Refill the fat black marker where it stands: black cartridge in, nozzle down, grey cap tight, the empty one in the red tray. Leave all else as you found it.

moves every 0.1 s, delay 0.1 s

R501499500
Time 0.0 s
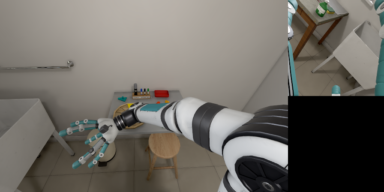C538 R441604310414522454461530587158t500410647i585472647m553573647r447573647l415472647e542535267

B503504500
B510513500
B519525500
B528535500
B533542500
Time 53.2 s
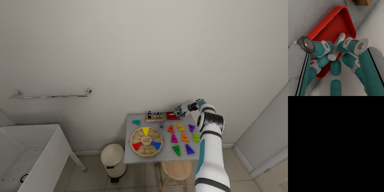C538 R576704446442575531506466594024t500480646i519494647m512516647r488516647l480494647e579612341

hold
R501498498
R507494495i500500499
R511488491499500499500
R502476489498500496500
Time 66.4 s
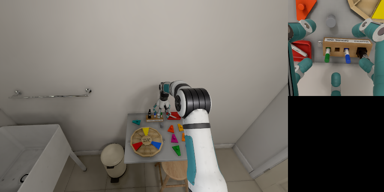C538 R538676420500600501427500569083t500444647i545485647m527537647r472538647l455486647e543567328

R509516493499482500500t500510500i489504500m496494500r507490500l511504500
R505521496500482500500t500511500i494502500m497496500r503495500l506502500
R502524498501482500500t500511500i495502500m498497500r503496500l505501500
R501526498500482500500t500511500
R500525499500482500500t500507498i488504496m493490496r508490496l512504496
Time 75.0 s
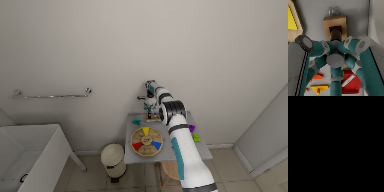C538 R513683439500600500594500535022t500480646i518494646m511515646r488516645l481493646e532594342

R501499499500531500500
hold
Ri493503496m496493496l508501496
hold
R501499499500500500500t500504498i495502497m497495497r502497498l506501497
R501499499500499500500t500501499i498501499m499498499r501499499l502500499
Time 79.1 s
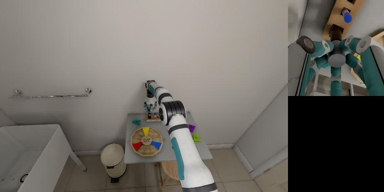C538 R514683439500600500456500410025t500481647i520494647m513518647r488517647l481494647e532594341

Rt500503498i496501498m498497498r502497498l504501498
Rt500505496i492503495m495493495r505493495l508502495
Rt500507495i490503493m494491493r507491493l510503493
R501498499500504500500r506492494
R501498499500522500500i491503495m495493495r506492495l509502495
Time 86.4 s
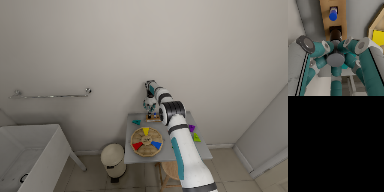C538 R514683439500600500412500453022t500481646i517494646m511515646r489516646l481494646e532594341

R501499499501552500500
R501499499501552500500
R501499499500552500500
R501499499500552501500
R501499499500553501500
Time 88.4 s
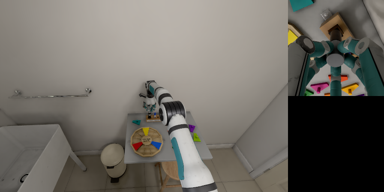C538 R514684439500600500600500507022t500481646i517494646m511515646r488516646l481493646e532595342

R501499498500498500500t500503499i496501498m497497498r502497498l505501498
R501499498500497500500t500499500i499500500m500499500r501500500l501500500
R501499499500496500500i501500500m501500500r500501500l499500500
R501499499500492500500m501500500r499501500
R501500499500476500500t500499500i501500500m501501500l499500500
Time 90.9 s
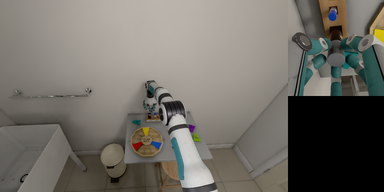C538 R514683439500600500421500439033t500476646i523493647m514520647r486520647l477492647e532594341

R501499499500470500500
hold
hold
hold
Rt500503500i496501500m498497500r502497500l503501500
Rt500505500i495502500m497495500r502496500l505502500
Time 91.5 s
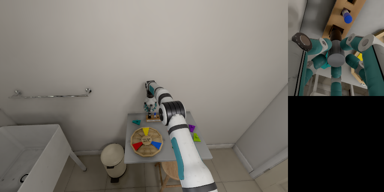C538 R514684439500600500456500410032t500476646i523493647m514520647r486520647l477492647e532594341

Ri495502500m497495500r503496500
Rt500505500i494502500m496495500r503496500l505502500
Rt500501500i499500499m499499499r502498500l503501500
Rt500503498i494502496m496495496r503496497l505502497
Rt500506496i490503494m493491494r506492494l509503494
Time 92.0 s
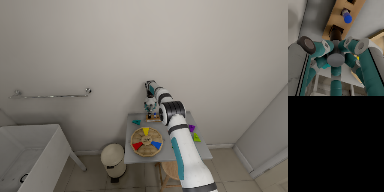C538 R514683439500600500456500410024t500480647i519494648m512516648r488516647l481494648e532594342

Ri491503495m494492495r504493495l508503495
R501498499500511500500t500504498i493502497m496494497r503495497l506502497
R501498498500532500500
R501499498500547501500r504495497l507502497
R501499499500552501500
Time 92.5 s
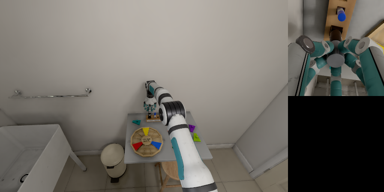C538 R514684439500600500423500436023t500481646i518494647m512515647r489516646l481494646e532594341

R501499499500553500500t500505498i492503496m494493496r504494497l508502496
R501499499500553500500t500506497i491503495m493493495r504493496l509502495
R501499499500552500500
R501499499500552500500
R501499499500552500500
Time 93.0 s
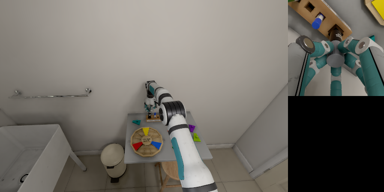C538 R514684439500600500402500520022t500481646i518494646m511515646r489516646l481494646e532594341

R501498499500552500500
R501498499500553500500
R501499499500553500500
R501499498500552500500
R501498498500552500500
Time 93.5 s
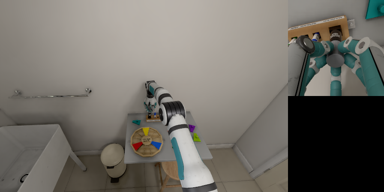C538 R514684439500600500473500596022t500481646i518494646m511515646r489515646l481494646e532595341

R501498499500552500500
R501499499500552500500
R501499498500553500500
R501499498500553500500
R501499499501552500500
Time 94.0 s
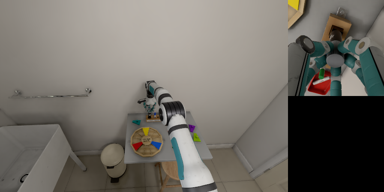C538 R513684439500600500567500575022t500481646i518494646m511515646r489515646l481494646e532595342

R502499499501552500500
R501499498500552501500
R501499499500541501500
R501498499500520500500
hold
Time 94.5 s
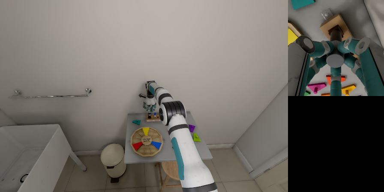C538 R514684439500600500600500507022t500481646i518494646m511515646r489515646l481494646e532595341

hold
hold
R501498499500498500500t500503499i496501498m497496498r502496498l505501498
R501498499500497500500t500501500i499500500m500499500r501500500l501500500
R501499498500496500500t500499500i501500500m500501500r500501500l499500500
R501499498500492500500m500501500r500501500
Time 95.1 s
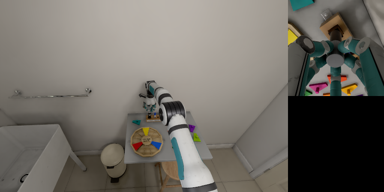C538 R514684439500600500599500510024t500480647i519494647m512515647r488516646l481493647e532595341

R501499499500476500500t500499499i501500499m500501499r499501499l499500499
R501499499500458500500t500499499m501501499
R501499499500450501500t500497500i502499500m502502500r498502500l497499500
R501498499500448501500t500498500r499502500l498499500
R501499499500448500500i502499500
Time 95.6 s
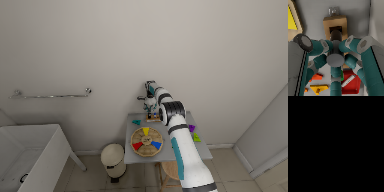C538 R514684439500600500573500568029t500477646i520494646m513518646r487518646l478493646e532595342

R501499498501449500500t500499500i502499500m501502500
R501499498500449500500
R502498499500448500500t500499501m501501500r499501501
R501499499500448500500l499500501
R501499499500448500500i501500500
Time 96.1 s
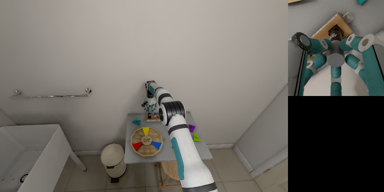C538 R514684439500600500483500599032t500476646i523493646m514520647r486519646l478492646e532594342

R501499499500448500500
R501499499500449500500
R501499498500449500500
R501499498500448500500
R501498499500448500500
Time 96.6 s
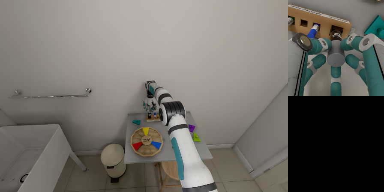C538 R514684439500600500413500550033t500476647i523493646m514519647r486520647l476492647e532595342

R501498499500448501500
R501499499500448501500
R501499499501449500500
R501499498501454500500
R501498498500472500500
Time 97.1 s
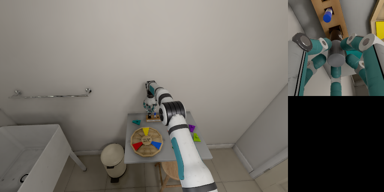C538 R514684439500600500415500447033t500476647i523493646m514519647r486520647l476492647e532594341

hold
hold
Rt500501500l501501500
R501499499t500504500i497501500m498497500r502497500l504502500
Rt500506500i496501500m497496500r503496500l506502500
Rt500506500m497496500r503496500l506502500
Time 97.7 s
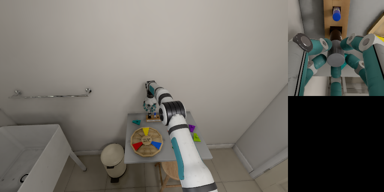C538 R514684439500600500424500435031t500477647i523493646m514519647r486519647l478493647e532595342

Rt500506500i496501501m497496500r503495500l506502500
Rt500500499i496501500m500500499r501499499l501500499
Rt500500499i495502500m500500499l501500499
Rt500506497i495501497m496494497r504494497l507502496
Rt500511496i491503495m492489495r508489495l514504494
Ri490503494m492489494r508489494l514505493
hold
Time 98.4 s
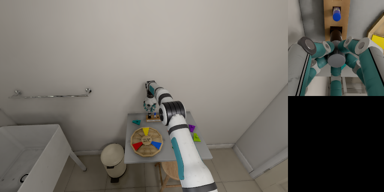C538 R514684439500600500424500435022t500482647i518494647m512516647r489516647l483494647e532595342

R501499499500513500500r507489493
R501499499500533500500t500510495
R501499498500545500500i489504494m491489493r508488493l514504493
R501499498500549500500t500511494i488505493m490488492r508487492l516504492
R501499499500550500500t500512494i486506492m489487491r509485491l517505491
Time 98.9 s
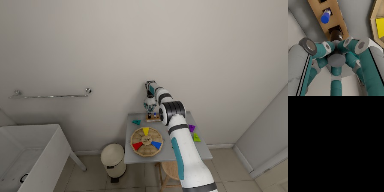C538 R514684439500600500401500490022t500482647i518494647m512515647r489516647l483495647e532594342

R500499499500550500500m488487491
R501499499500550500500
R501499499500550500500
R501499499500549500500
R501499498500549500500
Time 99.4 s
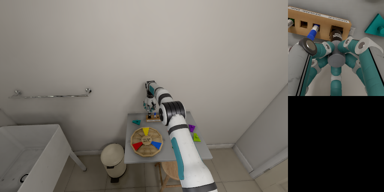C538 R514684439500600500427500568022t500483647i518494646m512516647r489516647l483495647e532595342

R501499498500550500500
R501499499500550500500
R501499499500550500500
R501499499501550501500
R501499499501549501500
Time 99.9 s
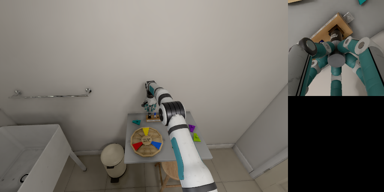C538 R514684439500600500512500599022t500483647i517493646m512515647r489516647l483495647e532595342

R501499499500550500500i487508492m487488491r507484491l517503491
R501499499500550500500t500512494i487510491m485489491r506483491l518501491
R501499499500550500500
R501499499500550500500i489513492m481492491r503481491l519495491
R501499499500550500500i491515493m480494491r501480491l520491491
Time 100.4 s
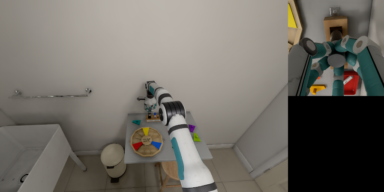C538 R513684439500600500587500549021t500483647i515489645m516511646r494518647l482501647e532595342

R502498499500538500500i493517494m478497492r498478491l521489491
R502498498500518501500
Rm480500493r496477491l523487489
R500499498t501515492i491511493m484498493r495480492l523488489
hold
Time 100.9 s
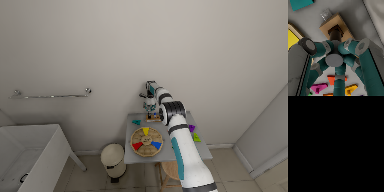C538 R514684439499600500600501509020t500481648i517496646m512511646r497517646l480502647e532595341

Rt501514493i491508494m486497494r497482493l522490490
Rt500507497i496505497m494498498r501493497l510498496
R501498498t500499500i499500500m500499500r499500500l500500501
Ri500499500m500501500r499500500l499499500
Rt500499500i500500499r498500500
Rt500499500i501500500m499501500r498500500l499498500
Ri502500500m500502500r498500500l499498500
Rt500495499i505499500m502505500r495503500l495496500
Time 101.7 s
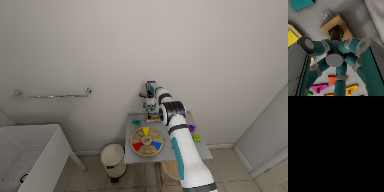C538 R514684439499600500600501508025t500478648i519495646m514512646r497520646l478502647e532595342

Rt500493499i508497500m504511500r490506500l493492499
Rt500492498i510496500m504511500r488505500l493491499
Rt500495499i507497501m502507501r491503501l496493500
Ri503499501r495501501
Rl500498500
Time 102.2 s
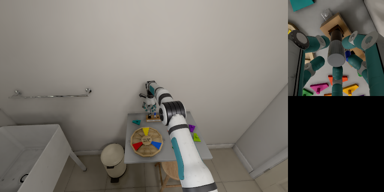C538 R514684439499600500600501508043t500470647i528491646m518523646r485524646l471493647e532595342

Rr499500500
R501498499t500501500
R501491499
R501482499
R501474499501500500500
R501471498503500500500
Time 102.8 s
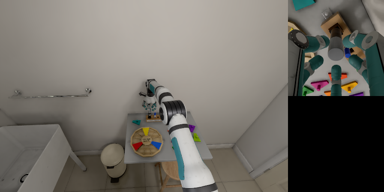C538 R514678439500600500600500508044t500470647i529491647m518524647r483524646l471491647e532592340

R501473498507500501500
R501479497512500502500
R502484493515500503500
R503486488516500504500
R504487481517500504500
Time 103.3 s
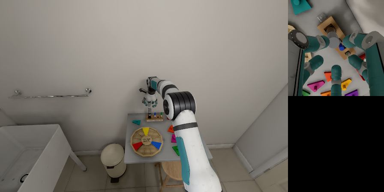C538 R514668438496598520600502508044t500470647i529491647m518524647r483524646l471491647e534575332

R505487475517500503500
R506487469517500503500
R508488464517500503500
R509489460516500503500
R509490459514500503500
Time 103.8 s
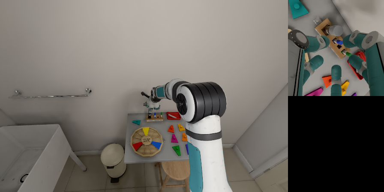C538 R517660421490584553599506510044t500470647i529491647m518524647r483524646l471491647e539548306

R507492465511500502500
R506494474508500501500
R504497484504500501500
hold
hold
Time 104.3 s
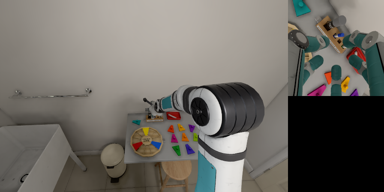C538 R519657410488576563599507510044t500470647i529491647m518524647r483524646l471491647e541542294

R501499499500500500500
hold
hold
hold
hold
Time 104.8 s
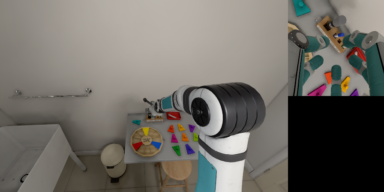C538 R519657410488576563599507510044t500470647i529491647m518524647r483524646l471491647e541542294

hold
hold
hold
hold
hold
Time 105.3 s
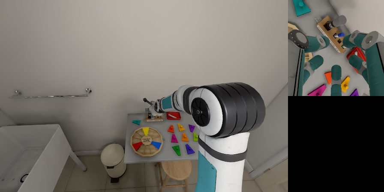C538 R519657410488577563599507510044t500470647i529491647m518524647r483524646l471491647e541542294

done
